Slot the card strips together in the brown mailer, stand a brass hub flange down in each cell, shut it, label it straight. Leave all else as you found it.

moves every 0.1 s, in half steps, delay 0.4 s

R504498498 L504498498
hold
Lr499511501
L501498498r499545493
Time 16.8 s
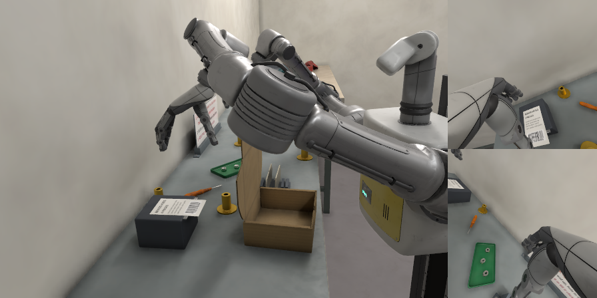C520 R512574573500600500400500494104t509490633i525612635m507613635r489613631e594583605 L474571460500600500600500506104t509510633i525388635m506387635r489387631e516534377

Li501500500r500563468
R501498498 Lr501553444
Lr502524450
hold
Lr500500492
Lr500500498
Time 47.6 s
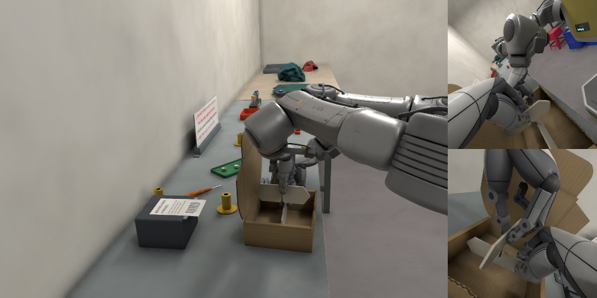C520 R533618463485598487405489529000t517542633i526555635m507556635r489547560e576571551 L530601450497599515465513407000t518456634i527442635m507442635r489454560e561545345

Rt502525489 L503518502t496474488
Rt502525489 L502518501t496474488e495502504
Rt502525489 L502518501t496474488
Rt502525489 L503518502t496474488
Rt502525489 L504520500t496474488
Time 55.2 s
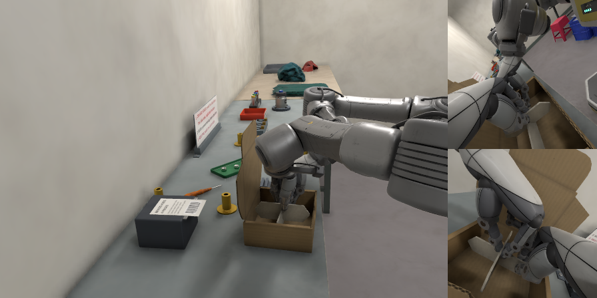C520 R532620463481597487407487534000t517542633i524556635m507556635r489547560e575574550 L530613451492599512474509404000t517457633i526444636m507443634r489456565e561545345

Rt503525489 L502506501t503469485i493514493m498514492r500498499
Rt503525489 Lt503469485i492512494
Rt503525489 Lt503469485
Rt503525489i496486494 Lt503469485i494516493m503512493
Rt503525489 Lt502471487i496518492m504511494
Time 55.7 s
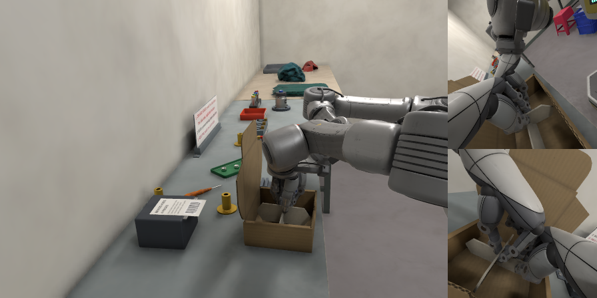C520 R532620464482597487407487534000t517542633i528555635m507556635r489547560e575574550 L531614451490599509478506403000t517458634i529447635m507443635r489455561e561544345

Rt503525489 L502502501t501486495i497509497m503505498
Rt503525489 Lt500499500i495498501m499501500
Rt503525489 Li496496501m496500500
Rt503525489 Lt500499500i499498500
Rt503524489 Lt500499499i500497500m499499499
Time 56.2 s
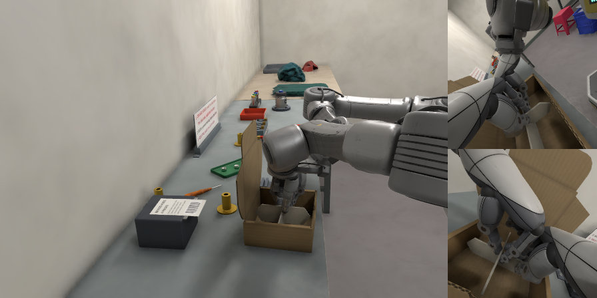C520 R532620463482597487407487534000t517542633i525556635m507556635r489547560e575574550 L531615451490599509477506403000t517459634i530447635m503444634r489453560e561544345

Rt503524489 Lt500500499i500497500m499498500r500501501
Rt503524489 Lt499504499i500489500m500493500r500502503
Rt503524489 Lt499506500i500493500m503490501r500501506
Rt503524489 Lt499504501m505489501r500501506
Rt503524489 Li500501499m505490501r500501506
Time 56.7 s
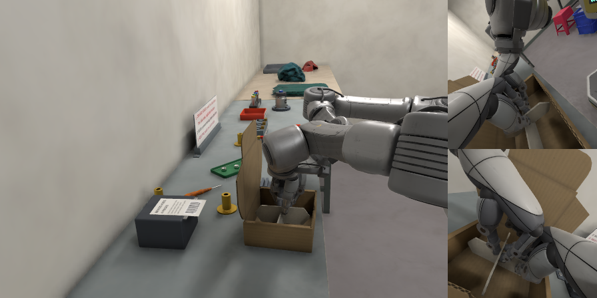C520 R532620464482597487407487534000t517542633i525556635m507556635r489547560e575574550 L531615451490599509477506403001t517460634i525442636m502443634r489453560e561544345

Rt503524489 L503492502m504493501r500502504
Rt503525489 L503482502t500499500m504494501r500501503
Rt503526489 L503472502m504496501r500501502e501488506
Rt503526489 L502464501499500497500m500502500
Rt503525489 L497470498494502491500m498505500
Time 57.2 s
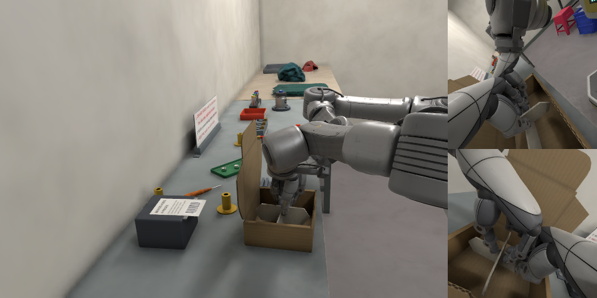C520 R532620464482597486407487534000t517542633i525556635m507556635r489547560e576574551 L531615451490599509478506403014t516464634i525434636m506434634r489455568e561544345

Rt503525489 L488484492486504481500t500499500i500499500m497500500
Rt503525489 L485494493485504479500t500495499i500502500m499501500r500500499
Rt503525489 L491500496489502484500t500501500i500500501m499502500r500500501
Rt503525489 L497498498494502491500m500503500
Rt503525489 Li500499500r500500501
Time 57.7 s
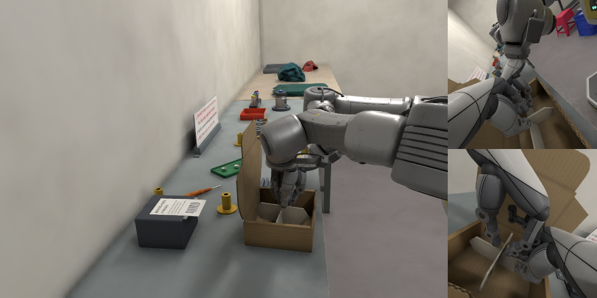C520 R532620464481597486407487534000t517542633i525555635m507556635r489547560e576574551 L530609450492599507477505403014t516463634i525435635m508432635r489457571e562542346

Rt503525489
Rt503525489
Rt503525489
R502498501500498500500t503525489 L502502501
R501498503498494496500t503525489 L502508501
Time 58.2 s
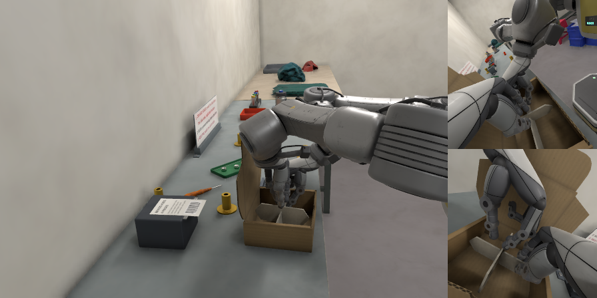C520 R532620464481597487407487534000t517542633i525555635m507556635r489547560e575574550 L528609449505600499475500403013t516464634i525435636m507435635r489457572e558543350

R500498504496492495500t503525489 L502512501498498499500
R500498504496492495500t503525489 L502514501
R501498503498494496500t502525489 L502514501
R501498503t502525489 L502514501
Rt502525489 L503512502
Rt502525489 L503514502m500499501e496500507
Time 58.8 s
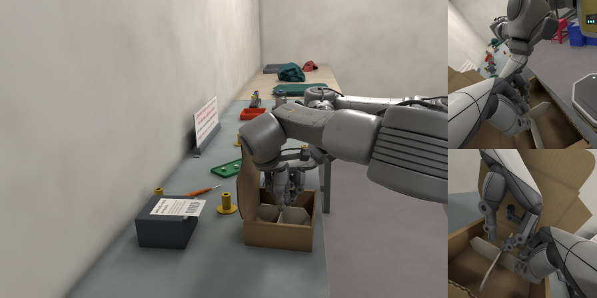C520 R532620464485598485405490530000t517542633i525555635m507556634r489547560e576574552 L528611449505600498476499403013t516464634i525435635m507435635r489457572e557544351

Rt502525489 L503514502
Rt502525489 L503512502
Rt502525489 L503512502
Rt502525489 Lm500498501
Rt502525489 L502512501
